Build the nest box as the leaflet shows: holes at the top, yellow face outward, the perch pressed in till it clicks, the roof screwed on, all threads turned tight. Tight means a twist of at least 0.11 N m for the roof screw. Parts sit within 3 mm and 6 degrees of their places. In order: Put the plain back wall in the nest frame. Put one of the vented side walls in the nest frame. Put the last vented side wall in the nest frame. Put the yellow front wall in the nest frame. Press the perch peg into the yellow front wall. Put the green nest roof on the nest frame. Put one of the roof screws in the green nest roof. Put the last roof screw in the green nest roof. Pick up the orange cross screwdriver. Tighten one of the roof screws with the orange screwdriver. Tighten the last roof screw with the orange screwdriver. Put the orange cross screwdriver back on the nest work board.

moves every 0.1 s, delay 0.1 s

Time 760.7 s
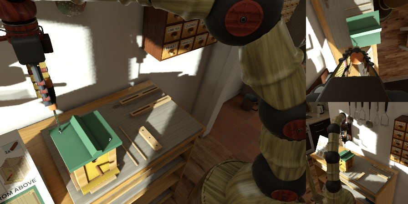C543 R434595353499600499530499405031e537521327

R500501501500514500500
hold
R501501501
hold
R502497501
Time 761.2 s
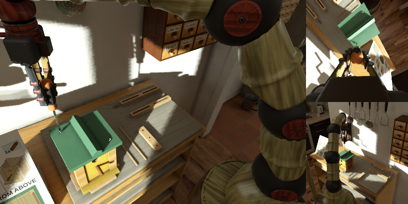C543 R433595354499600499510499400031e536521328

R502494501
R502493501
R503493499501496501500
R504495498501478501500
R504497499500458501500
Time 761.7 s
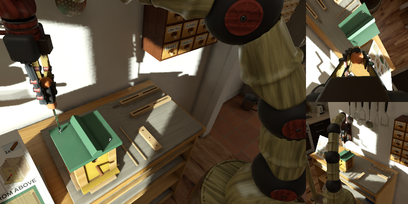C543 R433594354499600499511500401031e537520327

R503498498500447500500
R503499499500444500500
R503498499500444500500
R504498499500445500500
R504498500500445500500
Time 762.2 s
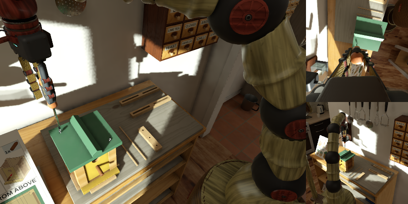C543 R434594353499600499589501454031e538520327

R504498500500444500500
R504498501500444500500
R505498502500444501500
R505498502500444501500
R503497502500444500500
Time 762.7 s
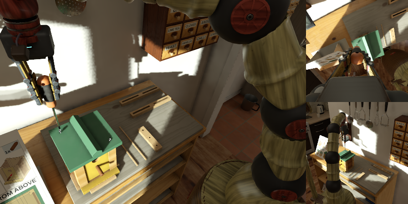C543 R435594353499600499587501550031e539519327

R502498501501444500500
R501499502500445500500
R501498502500445500500
R502497503500444501500
R502498502500444501500
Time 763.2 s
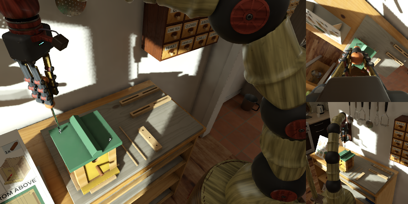C543 R435594354500600500505500600031e538520327

R502498502500444501500
R500498500501444500500
R499498500501444500500
R500498501500444501500
R501498501500444501500
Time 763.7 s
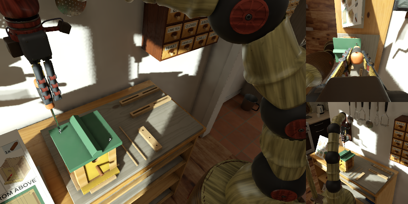C543 R435594355500600501425499566031e538520327

R501498501500445501500
R499498500500448500500
R499498500500466500500
hold
R503498500500498501500
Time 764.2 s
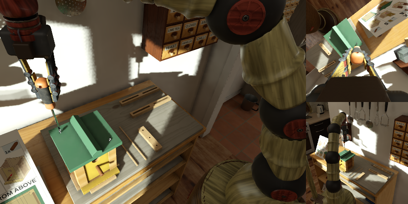C543 R434594355499600500401499484031e537521328

hold
hold
R502502500
R502506499500503500500
R503505499500522500500
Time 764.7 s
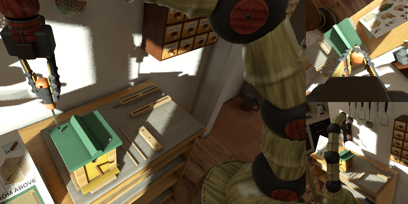C543 R434595355498600500402498482031e538520327

R503502499500542500500
R504501500499554500500
R503501500499556500500
R503501500499556500500
R502501498500556500500
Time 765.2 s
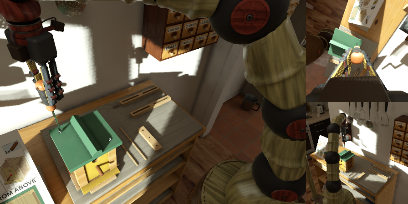C543 R435595355499600501418499557031e538520327

R502501498500557500500
R503501498500557501500
R503501499500556501500
R503501499500556501500
R501501499500556500500
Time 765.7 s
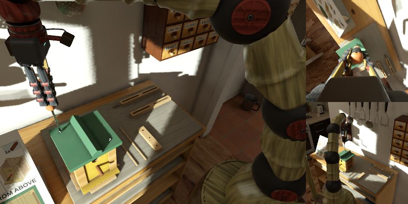C543 R436595354500600500504500600031e538520327

R501501499500557500500
R501501499500557500500
R501501499500556500500
R501501499500556500500
R500501500500556500500
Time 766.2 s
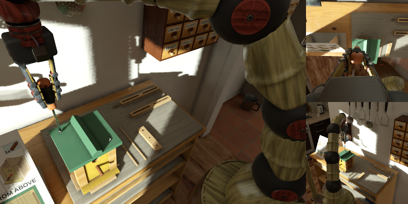C543 R435595353500600499586501551031e538520327

R500501500500557500500
R500501500500557500500
R500501501500556500500
R500501501500556500500
R500501501500556500500
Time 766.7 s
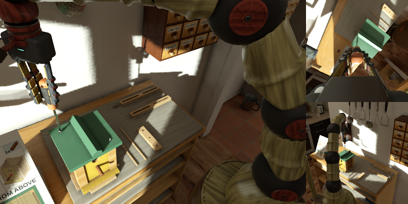C543 R434596353499600499589500455031e537520327

R500501500501556500500
R501501502500556500500
R500501502500553500500
R501501502500535500500
hold
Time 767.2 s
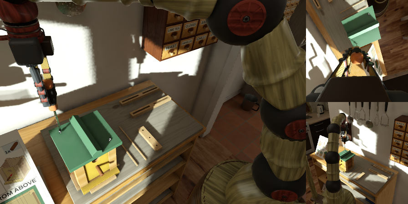C543 R434596353499600499515499401031e537521327

hold
R502501501500500501500
hold
R502501501
hold
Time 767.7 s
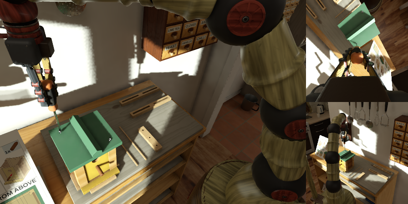C543 R434596354499600499510499400031e537521327

R502498500
R502495500
R502494500
R503494500500497501500
R504496500500478501500
R503497499500457500500
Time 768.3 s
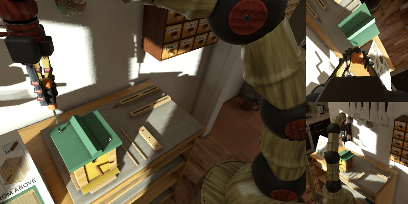C543 R434595353498600499514500401031e538520327

R503498498501447500500
R502498498501445500500
R503498499500444500500
R504497499500444500500
R505498500500445501500
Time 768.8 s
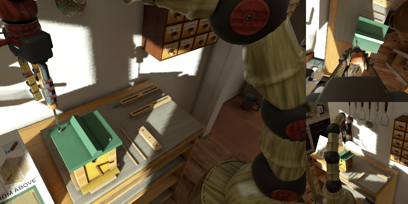C543 R435594353499600499593501463031e538520327

R505498501500445501500
R504498502500444500500
R503498502500444500500
R502498502500444500500
R503498501501444500500
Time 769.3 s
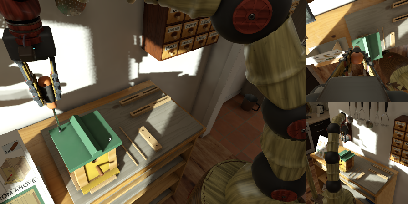C543 R436595353499600499581501558030e539520327

R504498501501444501500
R503498502500444501500
R501497503500445500500
R500498503500445500500
R501499501501444501500
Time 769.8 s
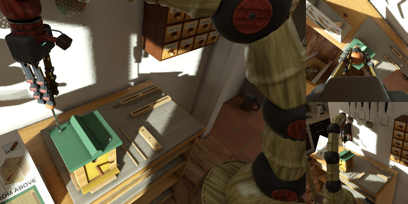C543 R436594354499600500505500600030e539520327

R502498501501444501500
R502497501501444501500
R500497501500444500500
R499499501500444500500
R498499501500444500500
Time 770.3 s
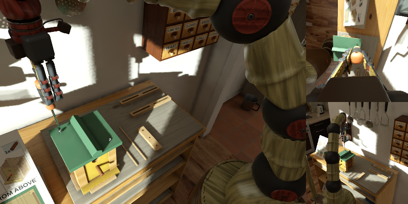C543 R435594355499600500419499558030e538520327

R500498501500444501500
R501497500500448501500
R502497500500467501500
R501498500500487500500
hold
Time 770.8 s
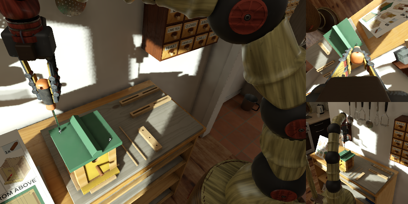C543 R434594355499600500402499482030e538520328

hold
R501502499
R502505499500503501500
R502504500500522500500
R502502500500542500500
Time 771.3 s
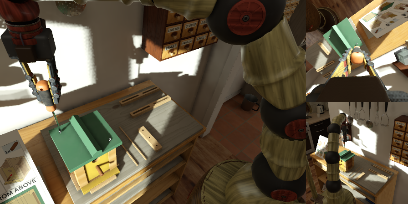C543 R434596355499600500400499494031e537521328

R502501500500554500500
R504501500500556501500
R503501499500556501500
R503501499500557501500
R503501499500557501500
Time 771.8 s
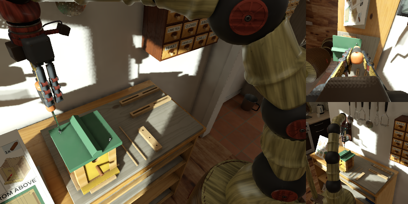C543 R435596355500600500431500572031e537520327

R503501499500557501500
R503501499500556501500
R503501498500556501500
R501501499500556500500
R501501498500557500500
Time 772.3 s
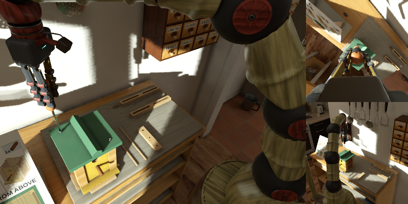C543 R436596354499600500533500594031e538520327

R501501500499557500500
R502501498500557501500
R502501498500556501500
R500501498500556500500
R499501499499557500500
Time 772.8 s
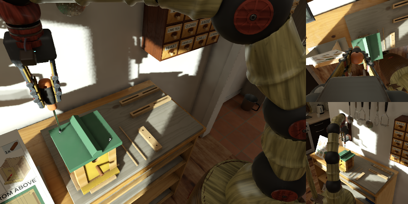C543 R435596353499600500597501523031e538520327

R499501500499557500500
R500501500499556501500
R500501501499556501500
R499501500500557501500
R500501500500557501500
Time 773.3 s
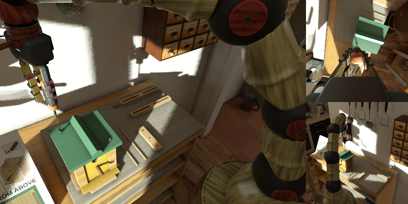C543 R434596353499600499578500438031e537521327

R500501501500556501500
R500501503499553501500
R501501503499534501500
R502501501500514501500
hold
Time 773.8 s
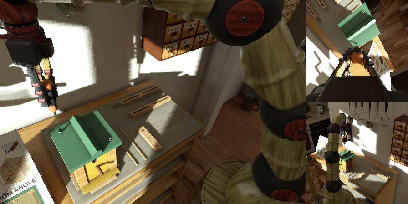C543 R434596354499600499510499401031e537521327

hold
R502498500
R502495501
R502494501
R502494500500497501500
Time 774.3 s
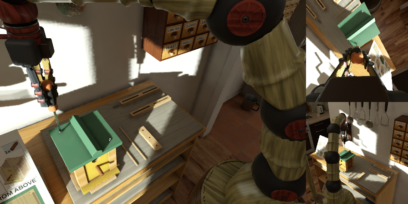C543 R433596354498600499510500400030e537521327

R502496499500478500500
R503497499500457500500
R503498499500446500500
R504498499500445501500
R505498499500445501500
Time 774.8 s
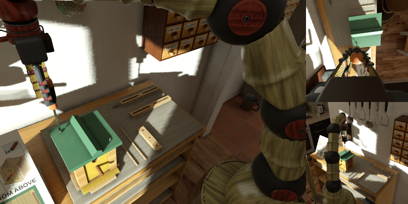C543 R434595353499600499564500423030e537520327

R504497498501444500500
R504497499501444500500
R503498501500444500500
R504499501500445500500
R503498502500445500500
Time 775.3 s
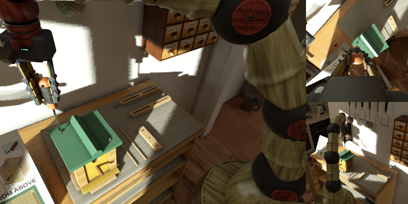C543 R435595353499600499598501522030e538520327

R504497502500444501500
R504498502500444501500
R502498502500444500500
R502498502501444500500
R501498502501444500500
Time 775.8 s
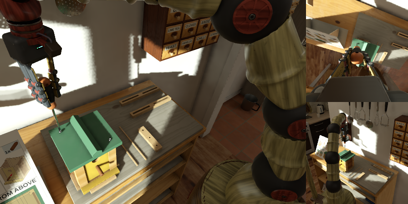C543 R436595354499600499543501590030e539520327

R502498503500444501500
R502497502500444501500
R501498502500445501500
R500498500501445500500
R499498500501444500500
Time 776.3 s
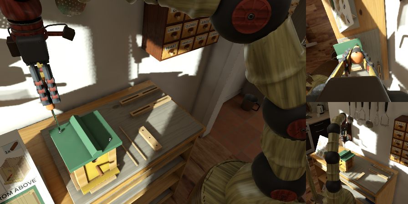C543 R435595355499600500440499580030e538520327

R499498501500444500500
R501498501500444501500
R500498501500444501500
R500498500500448501500
R500498499500467500500
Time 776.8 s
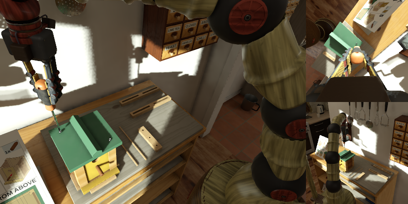C543 R434595355499600500400499502030e538520327

R501498500500487500500
hold
R502498500
R502499500
R502502500
R502505500500503500500
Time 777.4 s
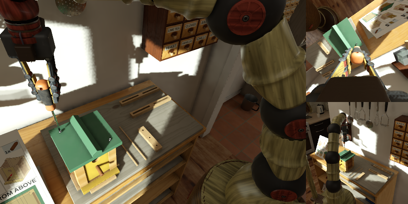C543 R434595355499600500402499483030e537521328

R503504500500522500500
R503502501500544500500
R504501500500557500500
R504501500500559500500
R503501499500559500500
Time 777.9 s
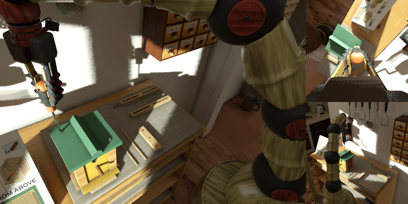C543 R435596355499600500410499543030e537521328

R504501499500559501500
R504501499500559501500
R504501499500559501500
R502501498500560500500
R501501498500560500500
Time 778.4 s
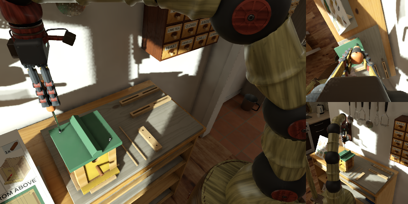C543 R436596354499600500491500600030e538520327

R501501498500559500500
R501501499500559500500
R501501499500559500500
R501501499500557500500
R501501499500545500500
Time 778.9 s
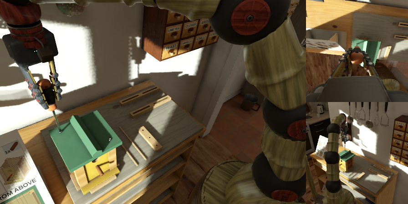C543 R436596353500600499576501565030e538520327

R501501500500531500500
R501501500500524500500
R501501500500522500500
R503501500500522501500
R502501500500522501500
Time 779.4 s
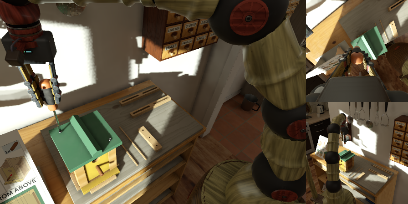C543 R435597353499600499600501509030e538520327

R501501500500522500500
R499501500500522499500
R501501500500522500500
R502501500500522501500
R502502500500522501500
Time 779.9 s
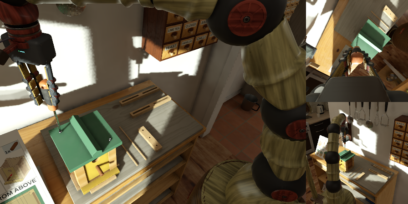C543 R435597353499600499595500470030e538520327

R501502500500522500500
R501502500500522500500
R501502501500522500500
R500502501500523500500
R500502501500523500500
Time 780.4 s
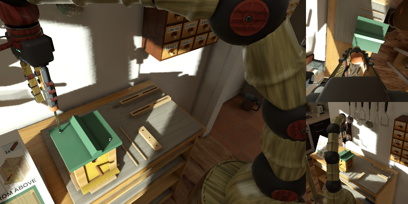C543 R434597353499600499579501439030e537520327

R502502501500522501500
R502502501500522501500
R502502501500522501500
R501502501500522500500
R501502501500522500500
